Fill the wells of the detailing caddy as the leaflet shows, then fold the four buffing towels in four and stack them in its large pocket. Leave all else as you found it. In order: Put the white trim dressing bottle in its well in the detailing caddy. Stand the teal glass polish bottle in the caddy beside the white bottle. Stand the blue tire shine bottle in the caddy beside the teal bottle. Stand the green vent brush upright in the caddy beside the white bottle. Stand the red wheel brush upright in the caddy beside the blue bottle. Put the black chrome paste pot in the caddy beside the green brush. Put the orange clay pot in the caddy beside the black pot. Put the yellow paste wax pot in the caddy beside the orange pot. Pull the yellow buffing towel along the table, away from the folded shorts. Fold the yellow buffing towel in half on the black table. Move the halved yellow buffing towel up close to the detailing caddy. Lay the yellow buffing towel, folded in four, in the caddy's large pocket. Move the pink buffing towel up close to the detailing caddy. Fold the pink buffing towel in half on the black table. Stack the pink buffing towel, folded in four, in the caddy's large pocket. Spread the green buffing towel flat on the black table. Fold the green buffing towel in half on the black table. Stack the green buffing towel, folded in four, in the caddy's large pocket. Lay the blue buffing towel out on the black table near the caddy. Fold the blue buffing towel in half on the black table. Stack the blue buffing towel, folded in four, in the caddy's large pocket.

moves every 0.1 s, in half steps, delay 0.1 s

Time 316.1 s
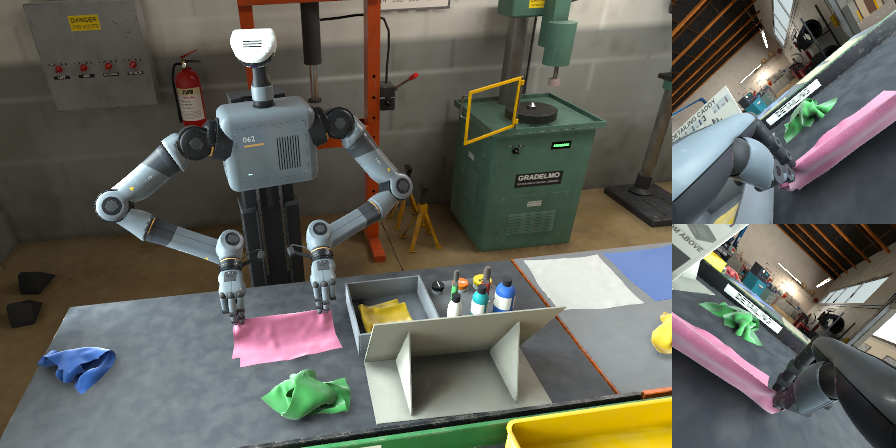C530 R427720511505594465513465407000t515536625i524550625m506550625r486543557e336655560 L483719519505593465487536593000t516462625i524450625m506452624r486457556e544677620

R502452484530500504500 L501454486532500505500
R502454491529500505500 L500454490532500505500
R501454493530500504500 L499454494530500504500
R501454496532500505500 L500454497530500504500
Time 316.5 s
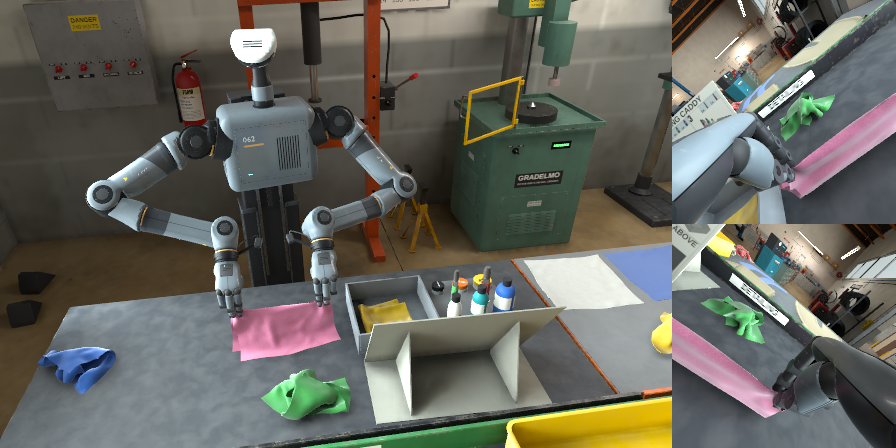C530 R427710508502599487514487402000t515536625i524550625m506550625r486543557e335646555 L484710516502599487486513598000t516461625i524450625m506452624r486457556e546672609

R500454497532500505500 L501456498532500505500
R501456498532500505500 L501456498532500505500
R500460503532500505500e509462476 L499460502530500504500e495476452
R498468509530502504500e508466481 L498468509530500504500
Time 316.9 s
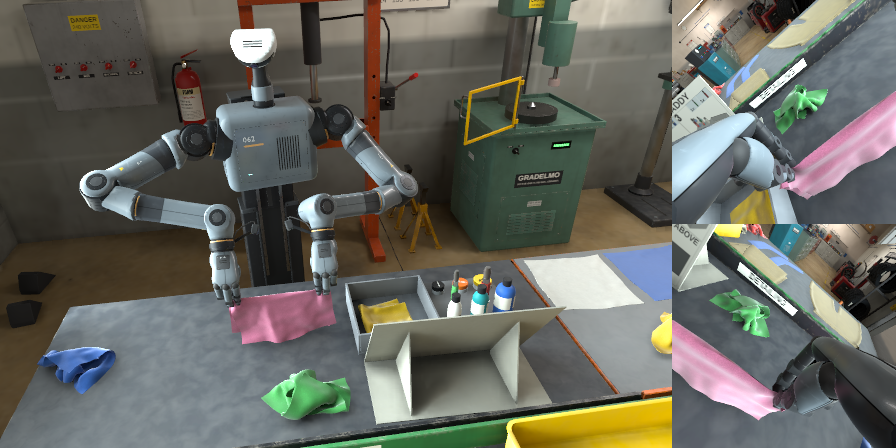C530 R427700508499599510514511402000t515536625i524550625m506550625r486543557e336638550 L484700516498599510486490599000t516461625i524450625m506451624r486457556e545668599

R497478520529502505500 L498478519530500504500
R498488529529500505500 L496488527529500502500
R495498532526500503500 L496496530526500503500
R496502530520500503500 L498500529520500503500
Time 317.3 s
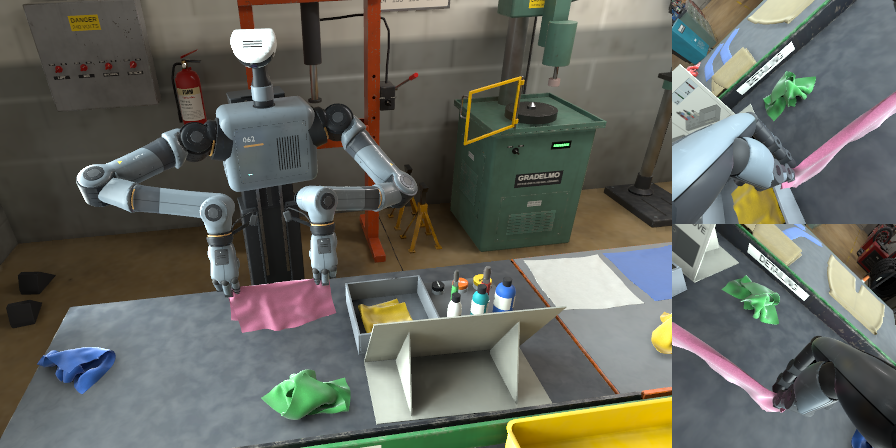C530 R427695513495595532513532406000t515536625i524550625m506550625r486543557e338632546 L483695521496595532487468594000t516461625i524450625m506451624r486457556e543665592

R497504523516500502500 L497504523514500501500
R499502514 L499502514510500500500
R498500506504500501500 L498500506
hold
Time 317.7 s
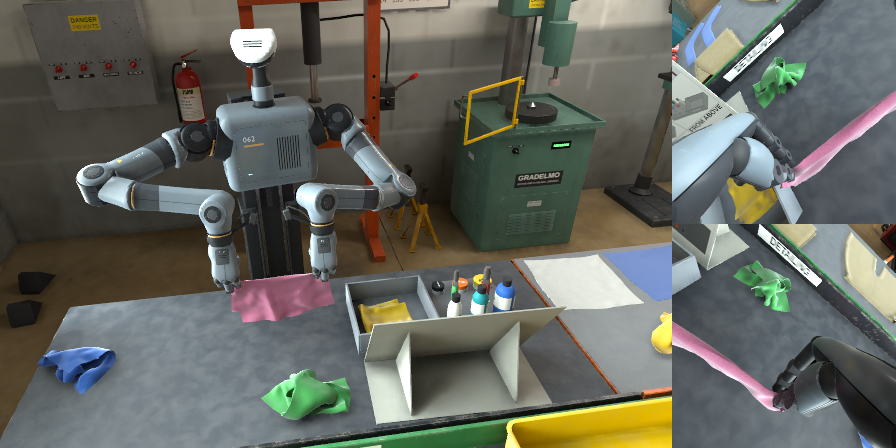C530 R426695518494590543512543411000t515536625i524550625m506550625r486543557e338632546 L482695526494590543488457589000t516461624i524450625m506451624r486457556e542665592

hold
hold
hold
hold
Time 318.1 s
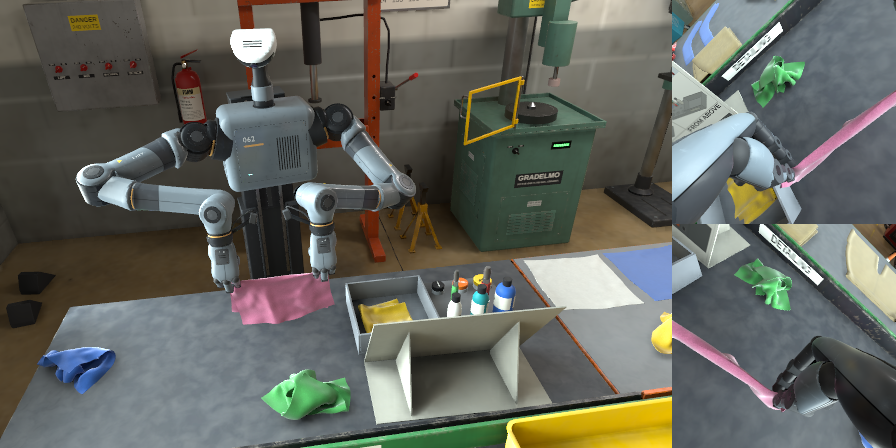C530 R426695518494590544512544411000t515536625i524550625m506550625r486543557e338632546 L482695526494590543488456589000t516461624i524450625m506451624r486457556e542665592

hold
hold
hold
hold
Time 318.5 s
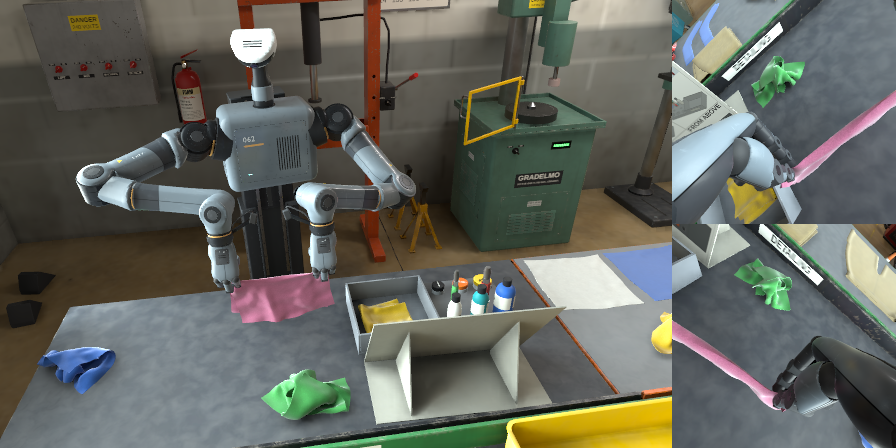C530 R426695518494590544512544411000t515536625i524550625m506550625r486543557e338632546 L482695526494590543488456589000t516461624i524450625m506451624r486457556e542665592

hold
hold
hold
hold
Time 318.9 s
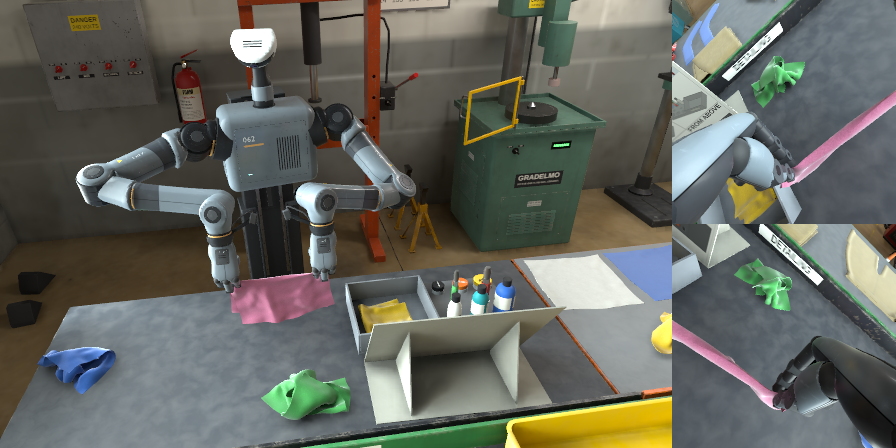C530 R426695518494590544512544411000t515536625i524550625m506550625r486543557e338632546 L482695526494590543488456589000t516461624i524450625m506451624r486457556e542665592

hold
hold
hold
hold
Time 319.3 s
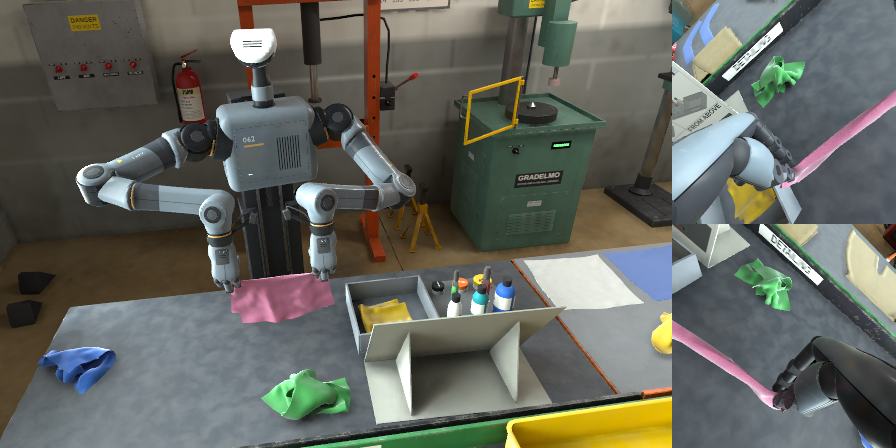C530 R426695518494590544512544411000t515536625i524550625m506550625r486543557e338632546 L482695526494590543488456589000t516461624i524450625m506451624r486457556e542665592

hold
R500504497 L501504498
R501510493 L502512494
R503520487 L503520487
R504526483 L503526480
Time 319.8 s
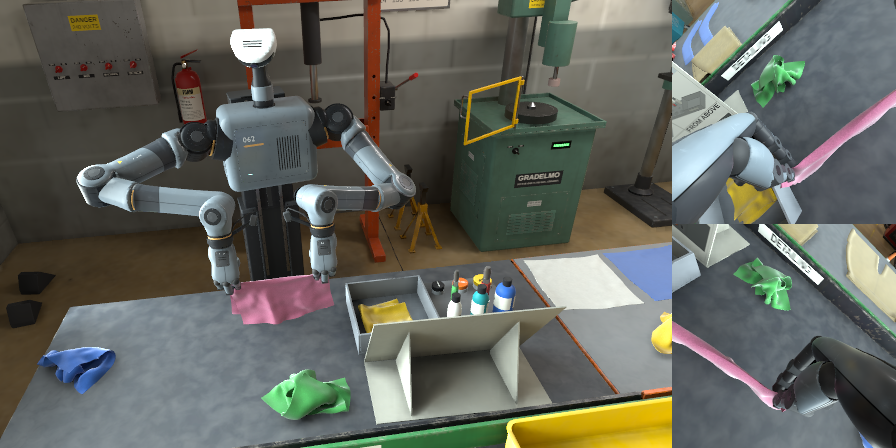C530 R426697517494590544512544411000t515536625i524550625m506550625r486543557e338632546 L482697525494590543488456589000t516461624i524450625m506451624r486457556e542666592

R503528474 L503526474
R505526468 L504526470
R505522465 L505522465
R504518463 L506518461
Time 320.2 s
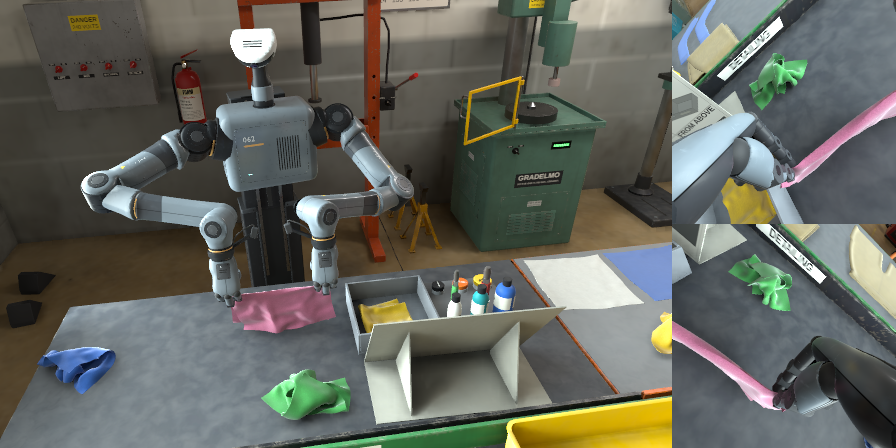C530 R427703511494590544512544411000t515536625i524550625m506550625r486543557e341636544 L483703519494590544488456589000t516461624i524450625m506451624r486457556e540666590

R506518461 L506518461
R506520461 L506522461
R504524463 L507526462
R505528465 L506528464
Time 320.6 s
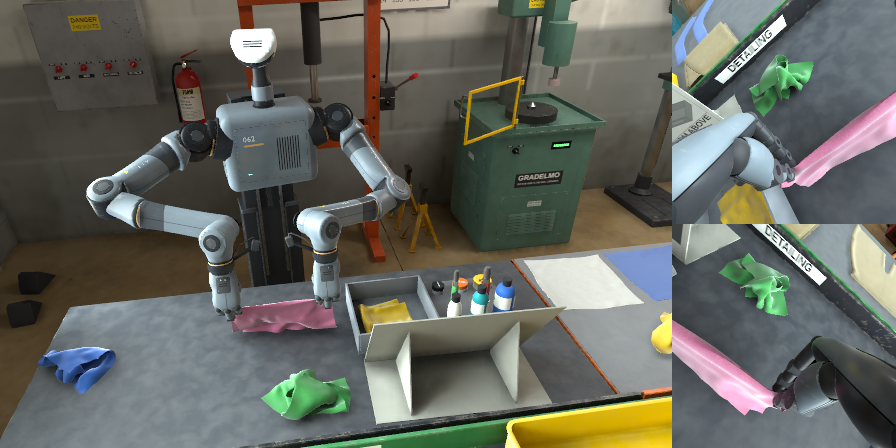C530 R428707503494590544512544411000t515536625i524550625m506550625r486543557e344640542 L484707510494590544488456589000t516461624i524450625m506451624r486457556e537665586

R505532465 L506530467
R503532467 L505532468
R505532468 L505534468
R505534468 L505534468
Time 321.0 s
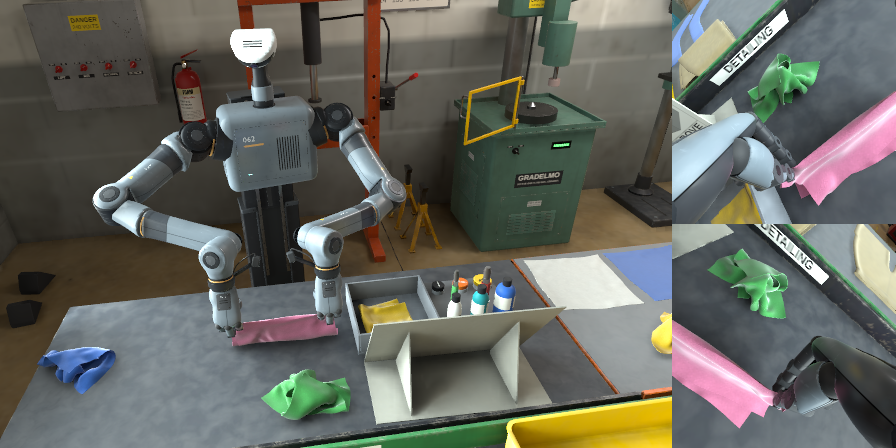C530 R429714495494590544512544411000t515536625i524550625m506550625r486543557e349644540 L485714503494590544488456589000t516461624i524450625m506451624r486457556e534665582

R505534468 L505532468
R504532470 L505532468
R504532470 L504534470
R504532470 L502532471
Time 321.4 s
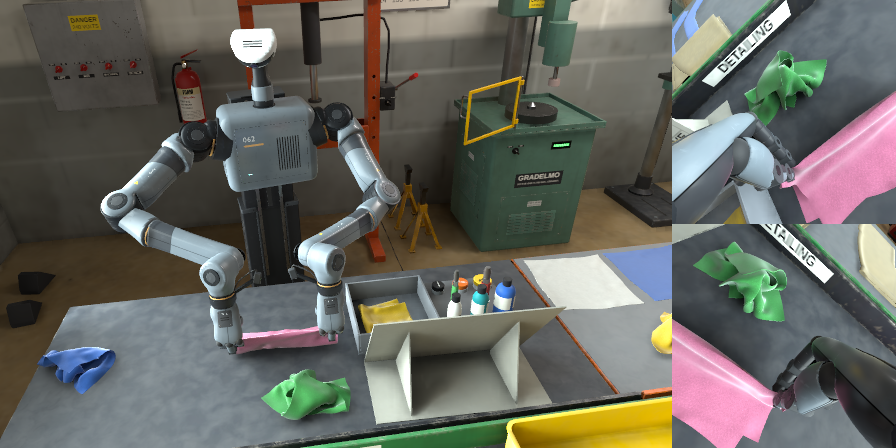C530 R430721488494590544512544411000t515536625i524550625m506550625r486543557e354648538 L486721496494590544488456589000t516461624i524450625m506451624r486457556e529664578

R502528471e520506491 L504528473
R504524473 L504524473499500502500
R504518475 L504518475
R503514480 L505512478
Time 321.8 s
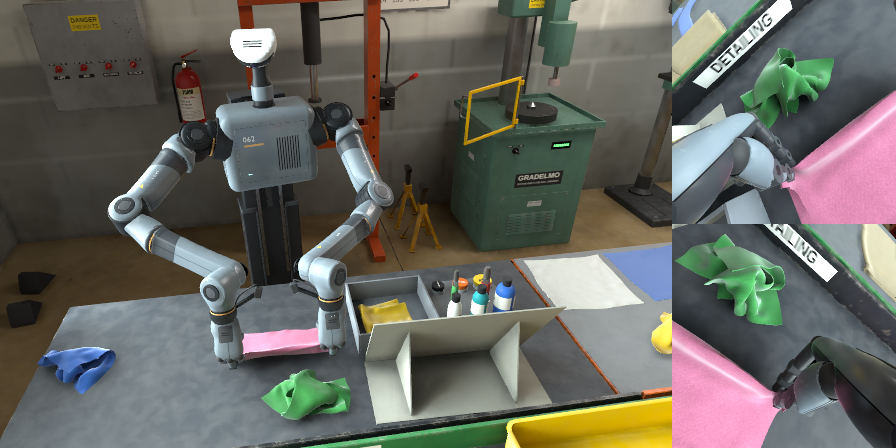C530 R431728482494590544512544411000t515536625i524550625m506550625r486543557e359650535 L487727490494590544488456589000t516461624i524450625m506451624r486457556e523663575

R502508484 L502508484
R500504490 L502504491
L500502497
hold
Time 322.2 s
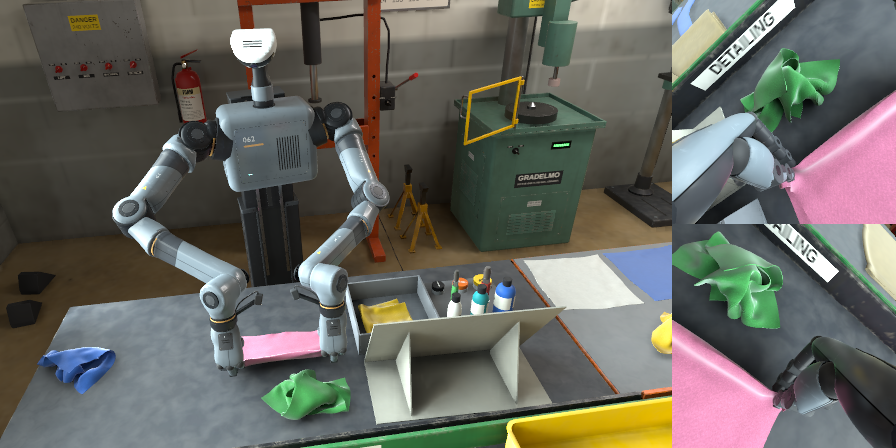C530 R431729479494590544512544411000t515536625i524550625m506550625r486543557e362651534 L488729487494590543488456589000t516461624i524450625m506451624r486457556e520662572

L500500500
hold
Rt505531487m500486492 Lt504470487
R501498498t504520492i500494498m500495496r500499502 L501498498t503481492i500506497m500503496r500501502
Rt502499498i501512501m500512499r500497506 Lt501503498i501487501m500486500r500501505
R501496496t502484499i502519501m500519500r500499507 L501496496t501519499i502479500m500478500r500502509
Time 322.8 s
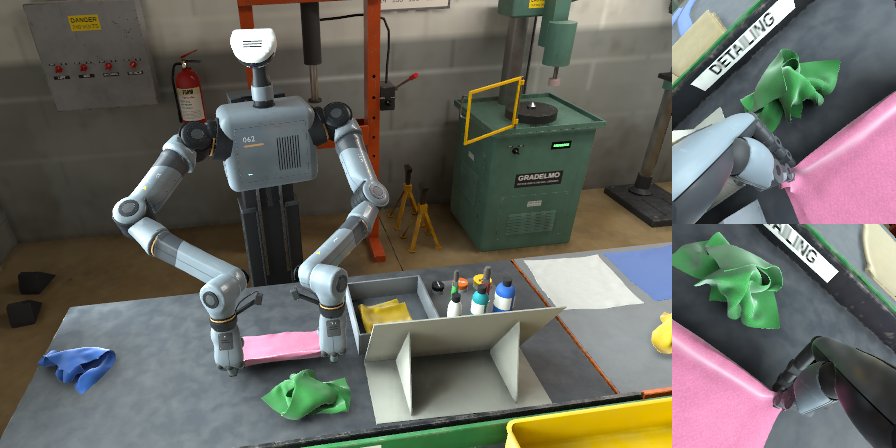C530 R431729479494590543512544411000t515537625i524550625m506551625r486543557e362651534 L488729486494590543488456589000t516461624i524449625m506451624r486458556e520662572

R499496494t502480499i502523500m500524500r500498507 L501496496t501524500i502479500m500477501r500501508
R501494493i502518499m500517500r500499505 L499496494i502484499m500484501
R502492494498500499500t500492500i501509499m500508500r500499503 L501494493t500509500i501493499m500493500r500500503
R502486494496500499500 L501486493496500499500t500502500
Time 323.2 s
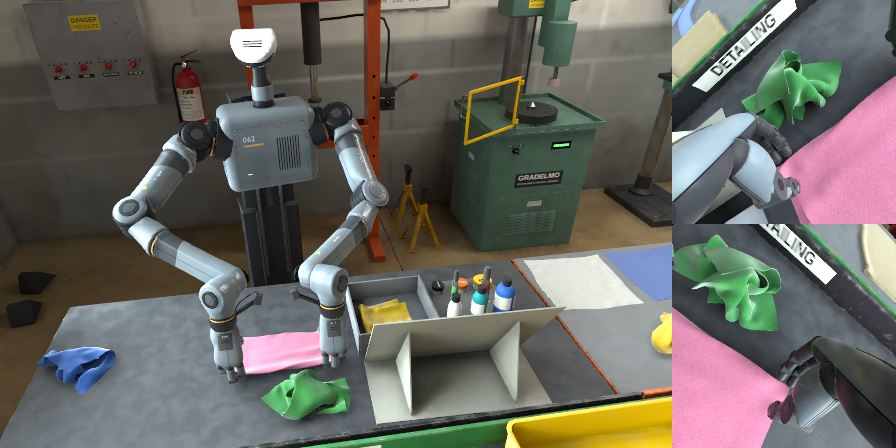C530 R432728477494590544512544411036t517520623i526572625m506574625r487540565e362651534 L488728485494590543488456589037t517480624i526427625m506427625r487459566e519661571

R501480493493500499500 L502480494493500499500t500499500
R501472496488500498500 L501476496491500498500
R501468498487498497500 L500470497488500498500
R501468508487492497500 L497466500486504499500
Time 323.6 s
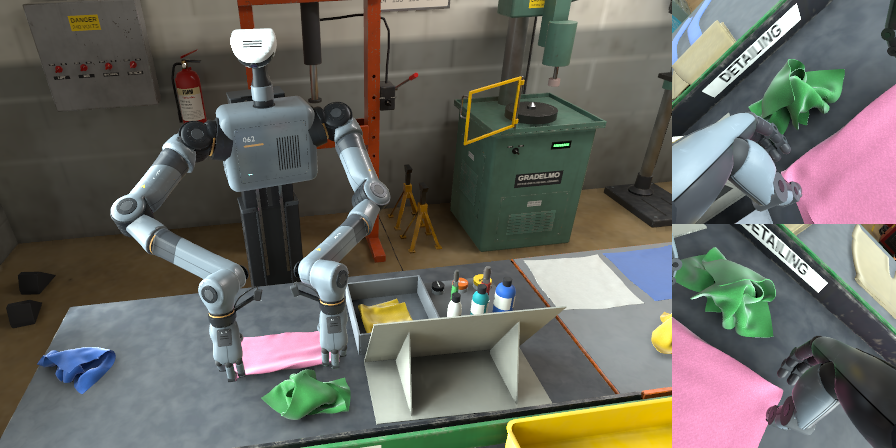C530 R432724476495592538513539409040t517518624i526575625m506576625r487540566e360649534 L488725484495592539488460591041t517482624i526425624m506425624r487459567e521661572

R503466518486486499500 L495466503486512499500e532498515
R507466526484482498500 L490466510486518499500
R508468529485478496500 L487466513483522499500
R506474528488480496500 L487470513484522500500
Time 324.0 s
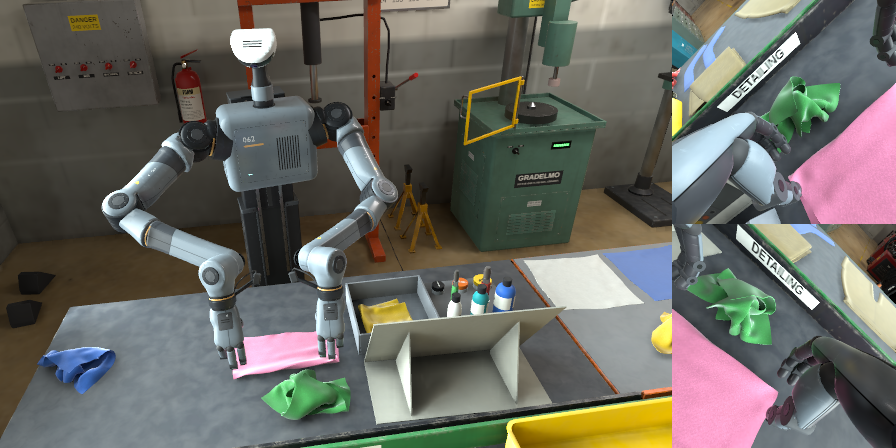C530 R433717479494596527522528406040t517518624i526575625m506576625r487540566e354647537 L487717484498596529495471596040t517481624i526425624m506425624r487459567e527661575

R504480521491484498500 L490478510490518500500
R501490511496492499500 L496488505496510499500
R500498503
L501500498
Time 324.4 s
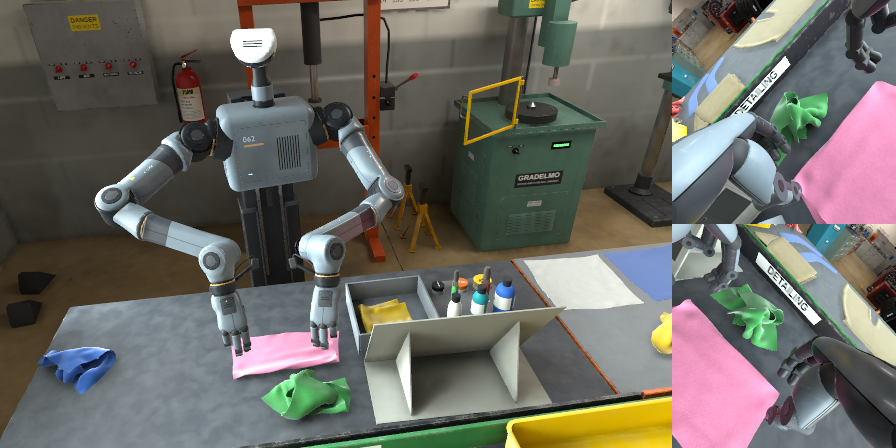C530 R434712483493598519533521408040t517518624i526575625m506575625r487540566e350645539 L485712486502598521507479598040t517481624i526425624m506425624r487459567e532662578

hold
hold
hold
R502500504498494499500t500495500i500505500m500505500 L497500500499504502500t500505500i500495500m500495500
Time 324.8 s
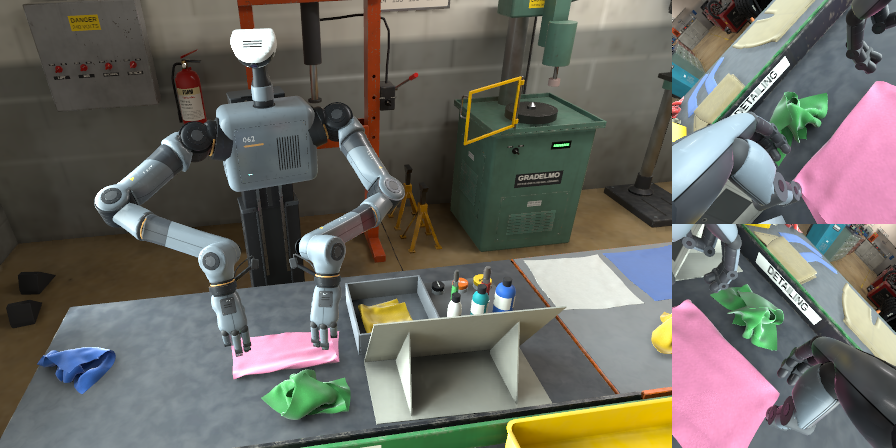C530 R434713483493598520533521408040t517518624i526575625m506575625r487540566e350645539 L485712486502598521507479598040t517481624i526425624m506425624r487459567e532661578

R504502508498490499500 L494502501496510502500
R506502518497482498500 L492502501496518502500
R510504523495474496500 L489504501495526503500
R510506526494470495500e483488509 L486504502492530504500
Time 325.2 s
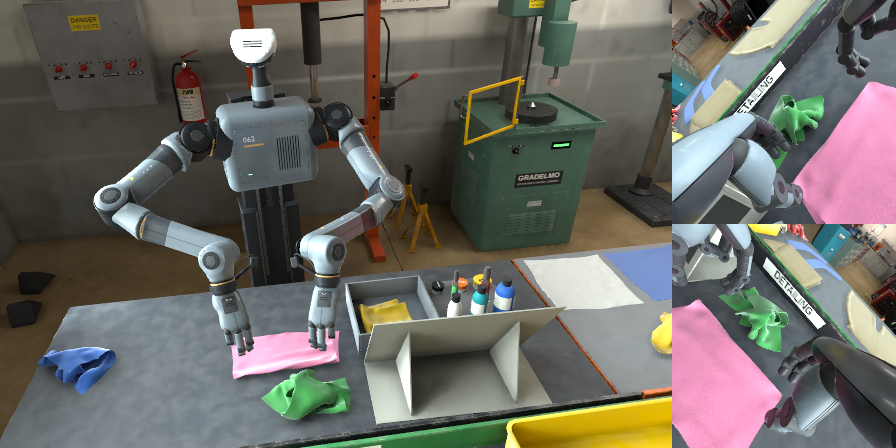C530 R435713485493598518541519411049t517514624i527580625m506580625r487540566e348644540 L484713486502598519515481597049t517486624i527420624m506420625r487459567e533662579

R509506527495470493500 L485504503492530504500
R510504526495470493500 L484504500495532503500
R512506527494468495500 L484504500495532503500
R510504526494468495500 L484504500492532504500
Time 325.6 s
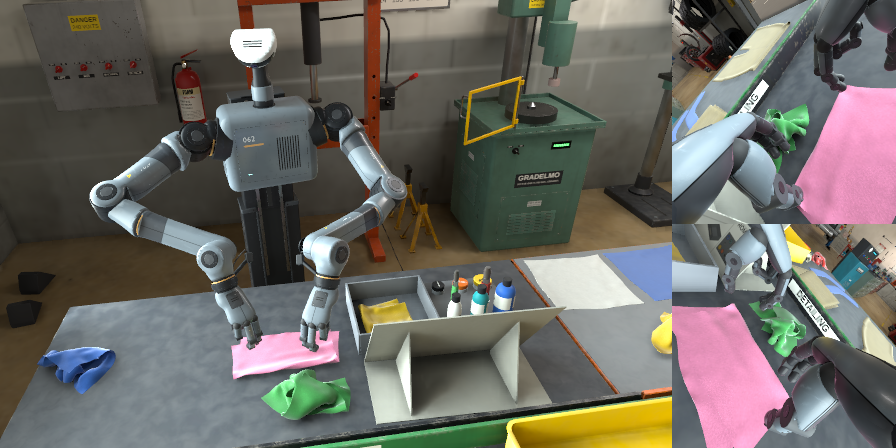C530 R437714491494599512561513422050t517513624i527580625m506580625r487540566e345642542 L481714486503599513538487592050t517486624i527420624m506420625r487459567e534661580

R510504526495468493500 L486504502492532504500
R512504527495468493500 L486504502493530505500
R512506527495470493500 L484504500493530505500
R513508526497470495500 L483506499495532503500
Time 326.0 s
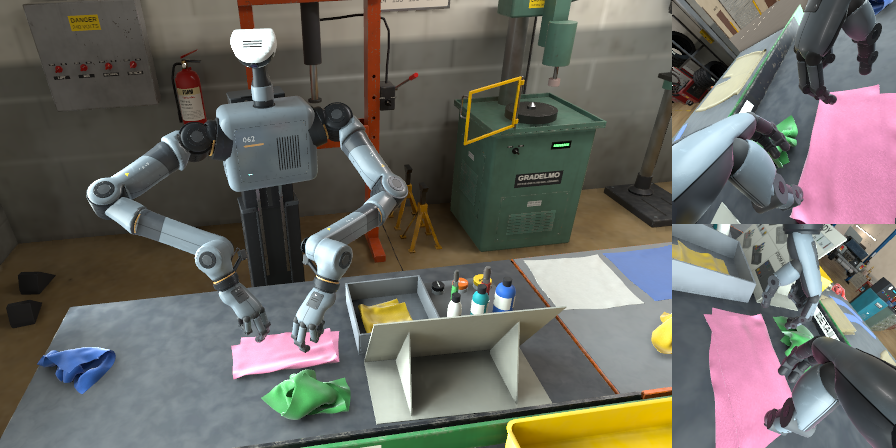C530 R439715496496600506579507439050t517513624i527580625m506580625r487540566e343641544 L477715486503600507559493581050t517486624i527420624m506420625r487459567e535661580

R514508524495468496500 L482508501495532503500
R517508521495468496500 L482508501495532503500
R519510521497468495500 L480510499498532503500
R525512517498468496500 L478512498498532503500
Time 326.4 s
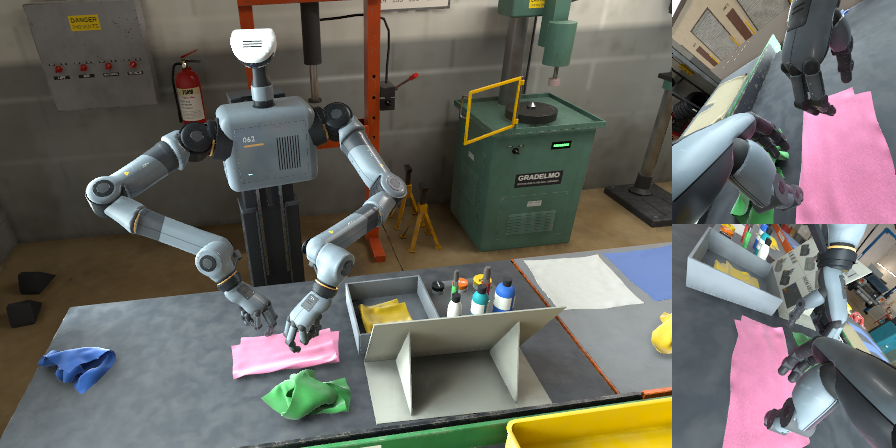C530 R443717501498600501591502459050t517513624i527580625m506580625r487540566e343640543 L473716485501600502577498564050t517486624i527420624m506420625r487459567e533660578

R526514513498468499500 L477514497498532503500
R530514511500468500500 L477516497499532502500
R532516511500468500500 L474518497500532500500
R534516509500468500500 L471518498500532500500
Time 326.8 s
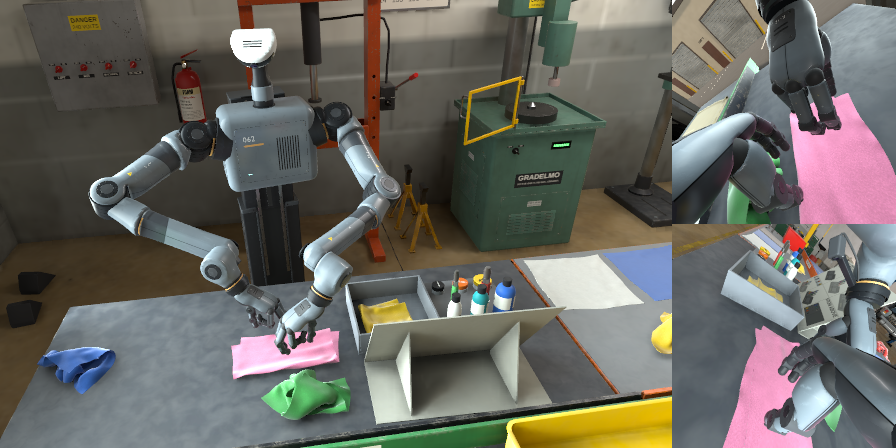C530 R448720504500600500598500482050t517513624i527580625m506580625r487540566e347639539 L468720485500600500590500544050t517486624i527420624m506420625r487459567e528658573

R532518508500468500500 L471520498500532500500
R529522508500470500500 L474524497500530500500
R525526507500474500500 L477530497500526500500
R515530504500484500500 L486532499498516499500
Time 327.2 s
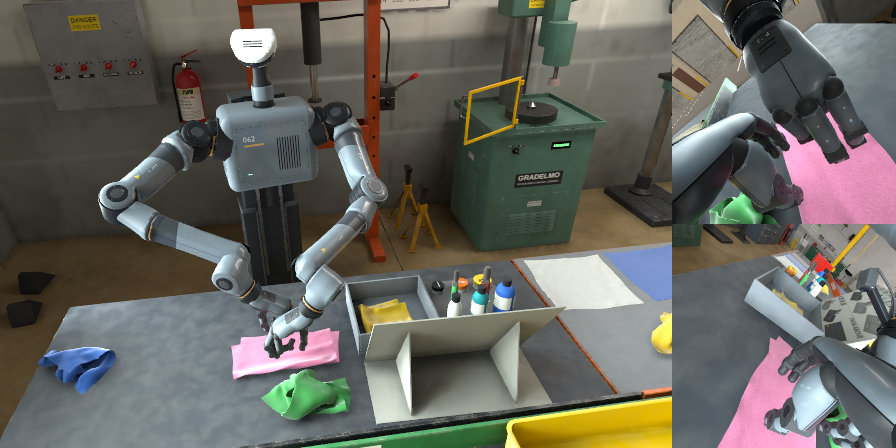C530 R455724506500600500600500506050t517513624i527580625m506580625r487540566e356640533 L462724484500600500598500521050t517486624i527420624m506420625r487459567e517657567

R507530501500494500500e519510492 L494530501
R502528501 L500526500
R502524501 L500524500500500500500
R499522502 L500520500
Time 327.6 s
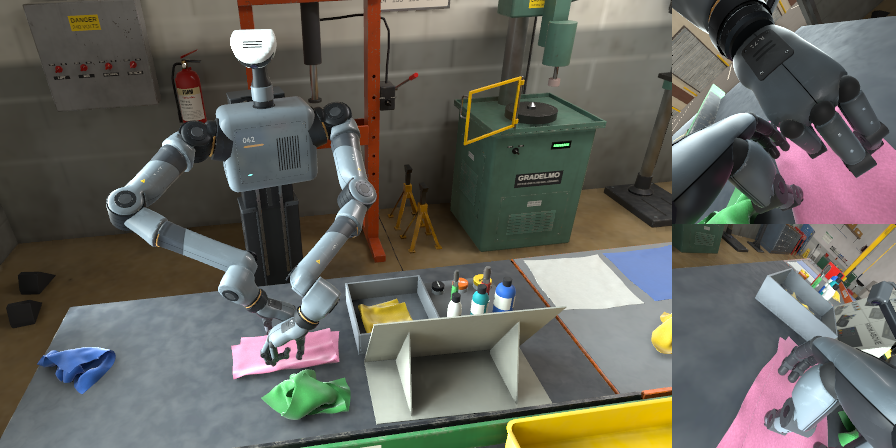C530 R458731507500600500599500514050t517513624i527580625m506580625r487540566e360643532 L460731484500600500599500514050t517486624i527420624m506420625r487459567e510657565

R498514499 L498514499
R498508499 L500510500500500500500
R500506500 L500506500
L502506501
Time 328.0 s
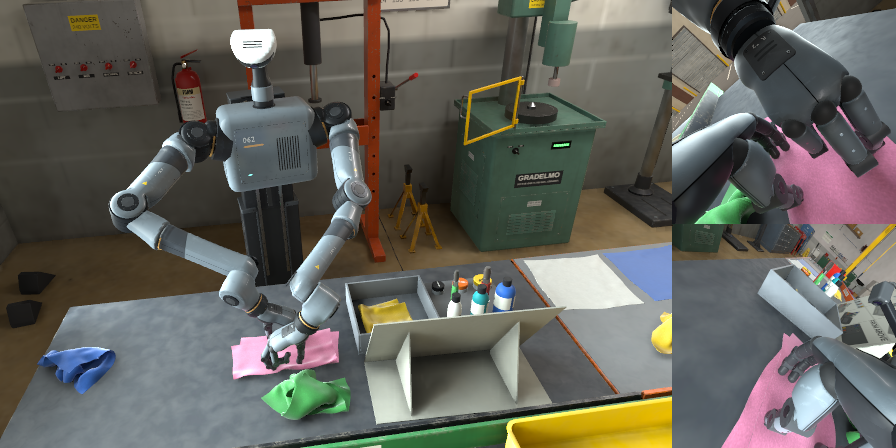C530 R457734507500600500599500514050t517513624i527580625m506580625r487540566e361645532 L460734484500600500599500514050t517486624i527420624m506420624r487459567e507657565

Lt499501500
Rt499501500
hold
Rt500505500i500497500m500497500 Lt500497500i500503500m500502500
Rt500506500i500495500m500495500 Lt500495500i500505500m500505500
Rm500495500
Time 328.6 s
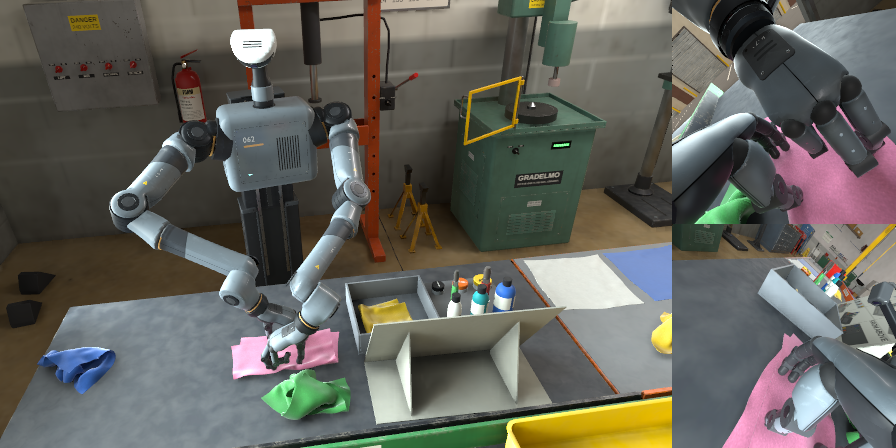C530 R457734507500600500599500513049t517514624i527580625m506580625r487540566e361645532 L460734484500600499599500514049t517486624i527420624m506420624r487459567e506657565

Rt500505500i500495500m500495500 Lt500495500i500504500m500505500
Rt500504500i500495500m500495500 Lt500496500i500505500m500504500
Rt500504500i500495500m500495500 Lt500496500m500504500
Rt500504500i500495500m500495500 Lt500496500i500504500m500504500
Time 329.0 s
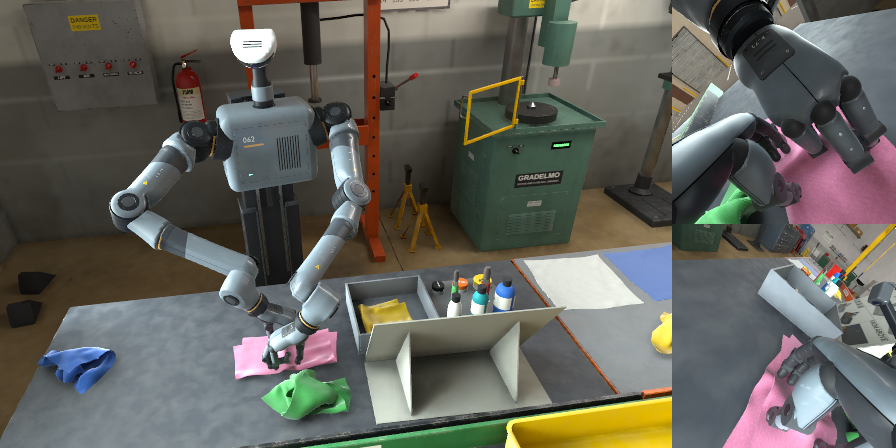C530 R457734507500600500599500514039t516518624i526574625m506574625r487540566e361645532 L460734484500600499599500514039t517482624i526425624m506426624r487459567e506657565

Rt501505500i500495500m500495500 Lt500496500i500504500m500504500
Rt501505500i500495500m500495500 Lt500496500i500504500m500504500
Rt501505500i500495500m500494500 Lt500495500i500504500m500504500
Rt500505500i500495500m500494500 Li500504500m500504500
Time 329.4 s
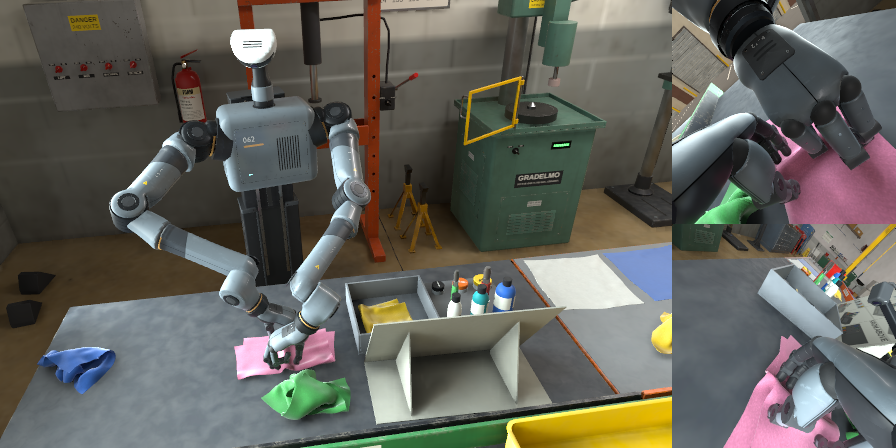C530 R457734507500600500599500514029t516522624i525568625m506568625r487540566e361645532 L460734484500600500599500514031t516478624i526430624m506431624r487459567e506657565

Rt500505500i500495500m500494500 Lt500495500i500504500m500504500
Rt500506500i500495500m500494500 Lt500495500i500504500m500504500
Rt500506500i500495500m500494500 Lt500495500i500504500m500504500
Rt500506500i500495500m500494500 Lt500495500i500504500m500504500
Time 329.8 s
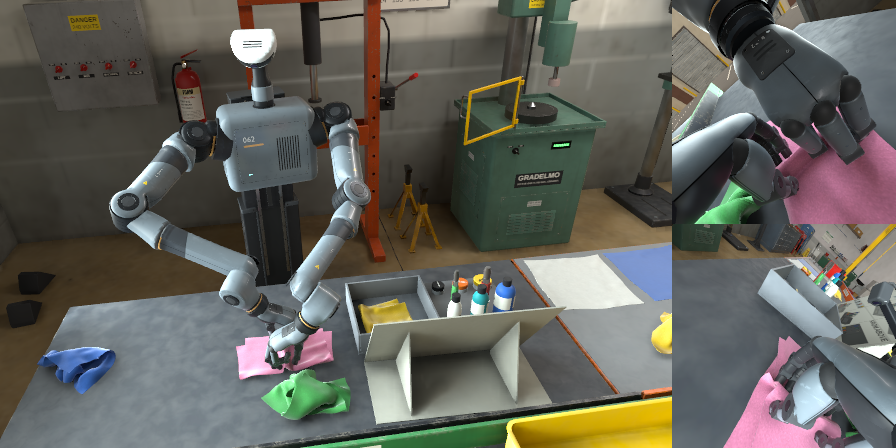C530 R457734507500600500599500514018t516527624i525562625m506561625r487540566e361645532 L460734484500600500599500514022t516473624i525435624m506436624r487459567e506657565

Rt501506500i500495500m500494500 Lt500495500i500504500m500504500
Rt501506500i499495500m500494500 Lt500495500i500504500m500504500
Rt501507500i499494500m500493499 Lt500495500i500504500m500504500
Rt500507500i499494500m500493499 Lt500494500i500504500m500504500
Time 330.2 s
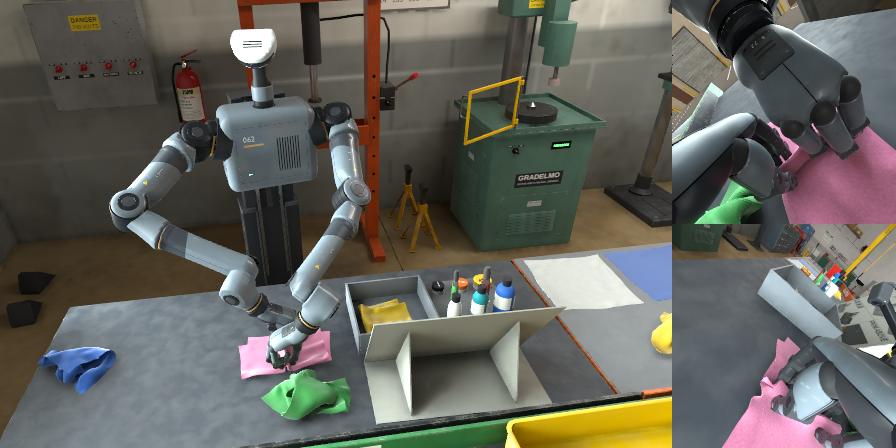C530 R458734507500600500599500514006t516532624i524556625m506555625r487540566e361645532 L460734484500600500599500514013t516468624i525439624m506440624r487459567e506657565

Rt500508499i499494499m500494499 Lt500494500i500505500m500504500
Rt501509498m500496498 Lt501494499i500505500m500505500
Rt502520494i499490497m500490495r500500498 Lt501493499i499506500m500505500
Rt504529489i499485494m500486492r500500497 Lt501493500i499506500m500505500
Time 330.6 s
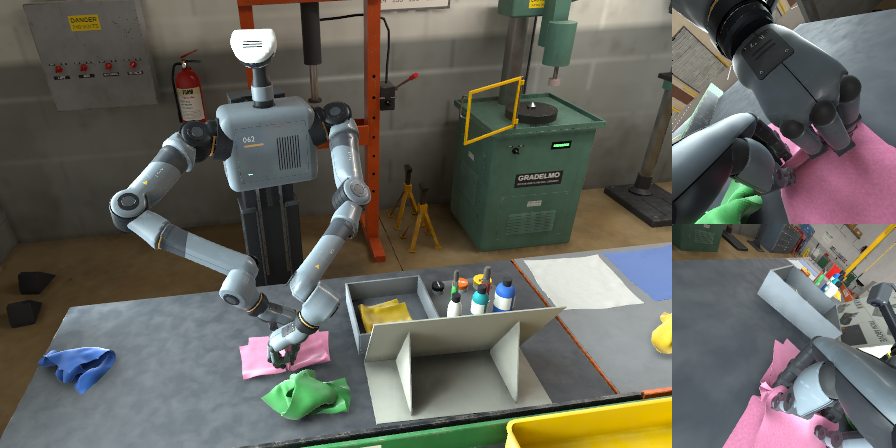C530 R458734507501600500599500514002t516534625i524553625m506552626r487540566e361645532 L460734484500600500599500514004t516464624i524443625m506444625r487459567e506657565

Rt504532486i499483493m500484491 Lt500497500i499507500m500506500
Rr500500497 Lt500498499i500504499m500507499
Rr500500497 Lt501484495i499509497m500508496r500500499
Rt505531487 Lt503473490i499512495m500511493r500500497
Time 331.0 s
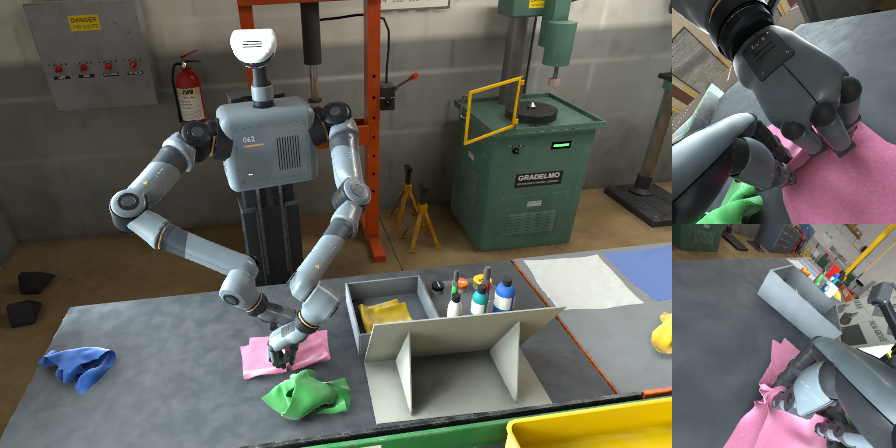C530 R458734507501600499599499514000t516535625i524552625m506551626r487540563e361645532 L460734484500600499599500514002t516465625i524447626m506448626r487459567e506657565

Rr500500497 Lt504464486i499515494m500514492
Lm500514492r500500497
Rr500501497 Lr500500497
Lm500515491r500500497
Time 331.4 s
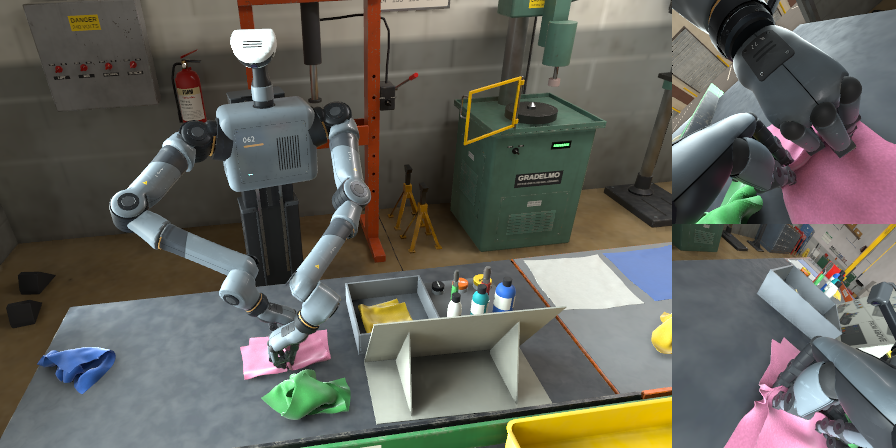C530 R458734507501600500599499514000t516535625i524552625m506551626r487540560e361645532 L460734484500600500599500514000t516465625i524449625m506448626r487459564e506657565

Rr500501498 Lr500500497
Rr500501499 Lr500500497
Rr500501499
Rr500501499 Lr500499497
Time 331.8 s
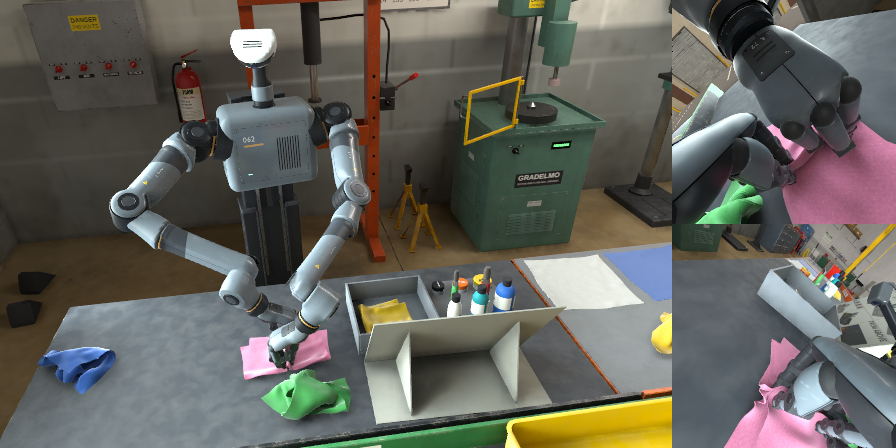C530 R458734507501600500599499514000t516535625i524552625m506551626r487541557e361645532 L460734484500600500599500514000t516464625i524448625m506447626r487459560e506657565

Rr500501499
R499504502 L503506500
R499500502 L503500500r500499499
R499492502 L503492500
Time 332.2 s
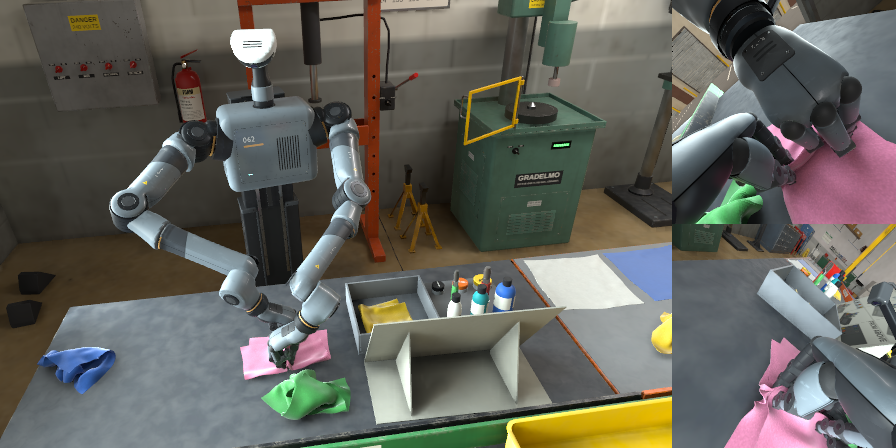C530 R458734507501600500599499514000t516535625i524552625m506551626r486543556e361645532 L460734484500600500599500514000t516464625i524448625m506447626r487458558e507657565

R499482502 L503482500r500499499
R499474502 L500474500e518490499
R500472503 L500472500
R500470503 L502470501
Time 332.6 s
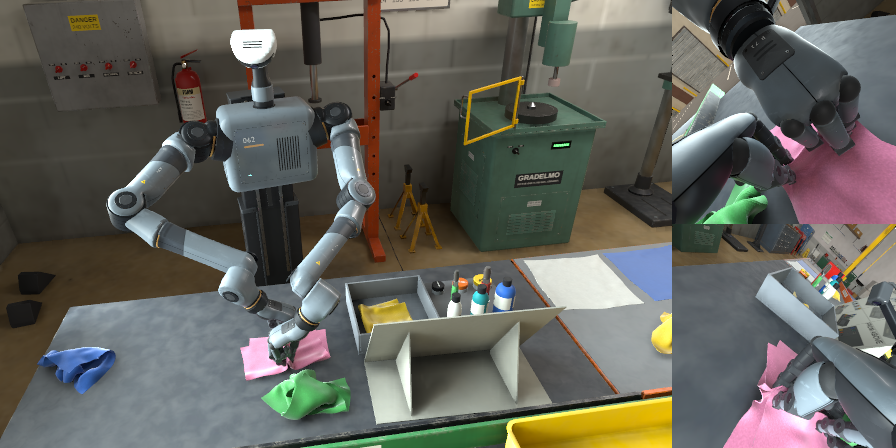C530 R457730507500600500599500514000t516535625i524552625m506551626r486543556e360643532 L460731484500600500599500514000t516464625i524448625m506448626r486457557e510656565

R502468504 L503468502
R501462506 L505462504
R501458508 L503458505
R503454510 L504454508
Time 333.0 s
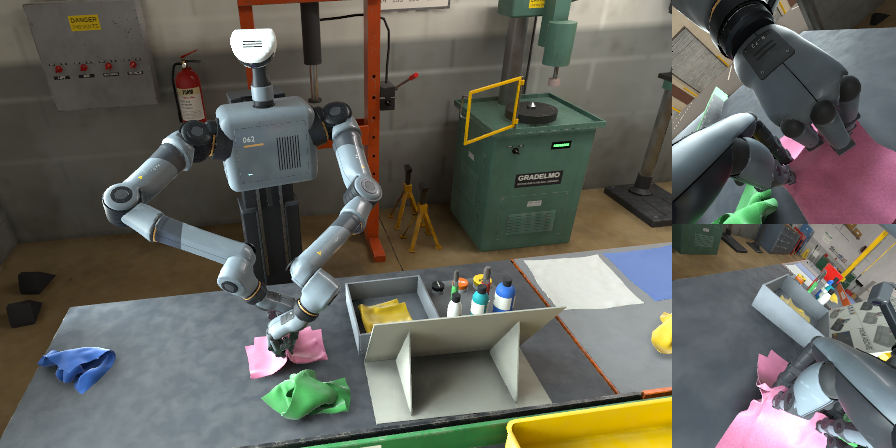C530 R458723507500600500599500514000t516535625i524552625m506551626r486543556e358640532 L461723485500600500599500514000t516464625i524448625m506448626r486457556e515655566

R504450511 L505450509
R506450512 L505448509
R504450511 L505448509
R504452511 L507450508e527482501
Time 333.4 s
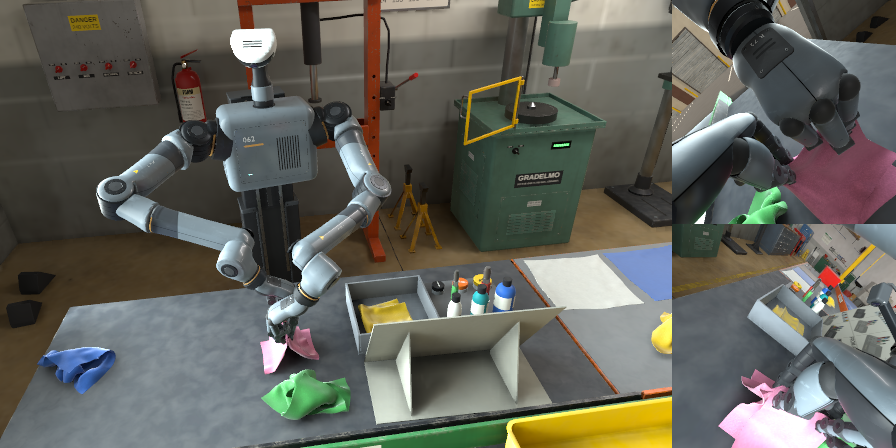C530 R458712509500600500599500514000t516535625i524552625m506551626r486543556e355635532 L461713487500600500599500514000t516464625i524448625m506448626r486457556e522653567

R504456511e493476499 L507454508
R503466510e496478499 L503466505
R501478506 L502476504
R500492503
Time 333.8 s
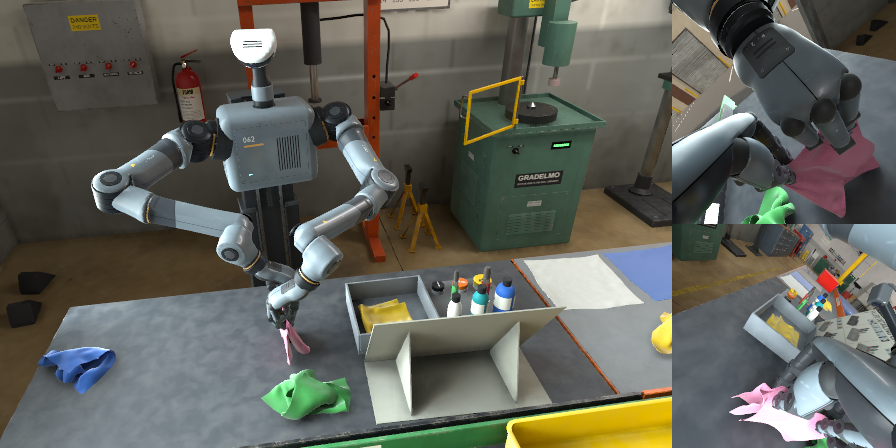C530 R459703511500600500599500514000t516535625i524552625m506551626r486543556e354630532 L462703488500600500599500514000t516464625i524448625m506448626r486457556e527650568

hold
R502500501
L501498498
hold
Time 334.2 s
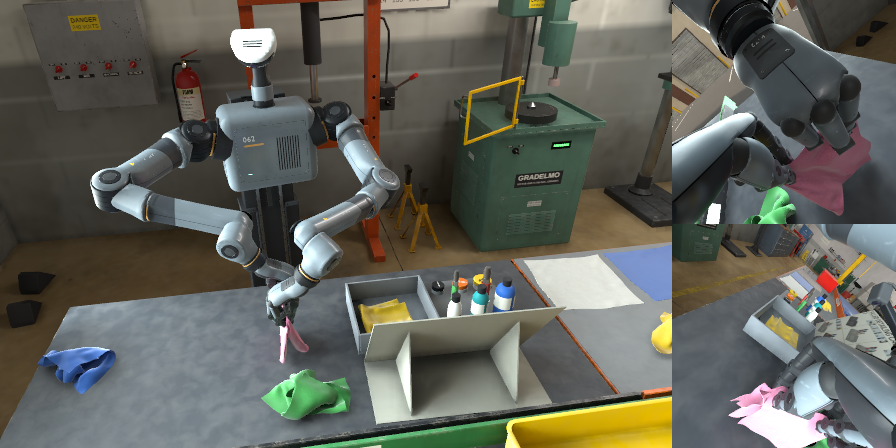C530 R459702511500600500599500513000t516535625i524552625m506551626r486543556e354629532 L462702489500600500599500514000t516464625i524448625m506448626r486457556e527650568

hold
hold
hold
hold
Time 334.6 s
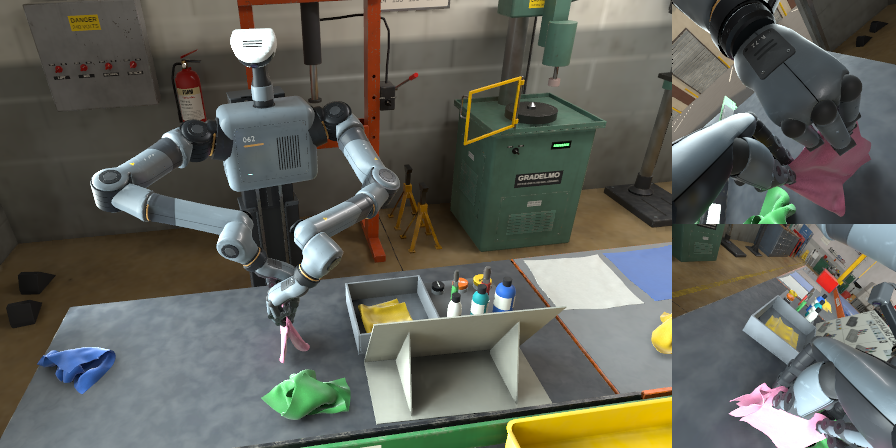C530 R459702511500600500599500513000t516535625i524552625m506551626r486543556e354629532 L462702489500600500599500514000t516464625i524448625m506448626r486457556e527650568

hold
hold
hold
hold
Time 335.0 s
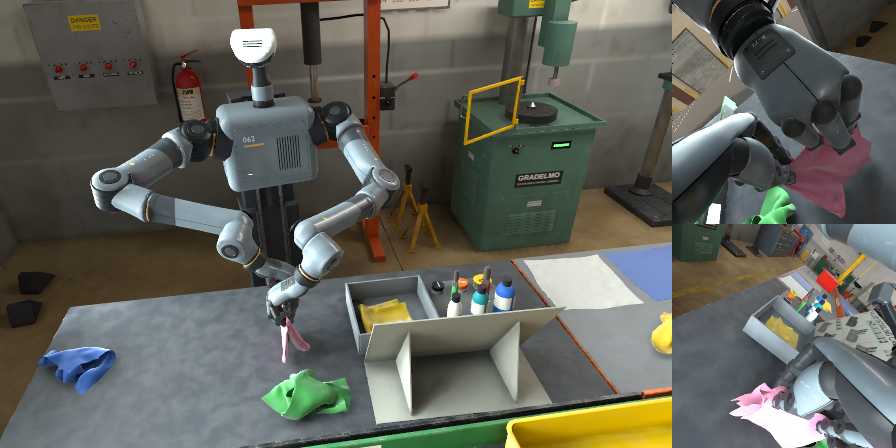C530 R459702511500600500599500513000t516535625i524552625m506551626r486543556e354629532 L462702489500600500599500514000t516464625i524448625m506448626r486457556e527650568

hold
hold
hold
R500500503 L503498500
